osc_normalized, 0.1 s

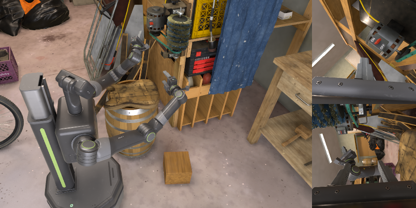R 598 244 859, -22 98 1, -1 1 -100, 66. L 502 568 1011, 34 86 38, 57 13 -81, 0. Camera 223 -1012 1815, 19 72 -67, 98 -22 4

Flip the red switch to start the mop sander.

[0.000, 0.000, 0.000, 0.000, 0.000, 0.000, -0.20, 0.082, 0.074, -0.031, 0.054, -0.060, -0.084, 1.00]
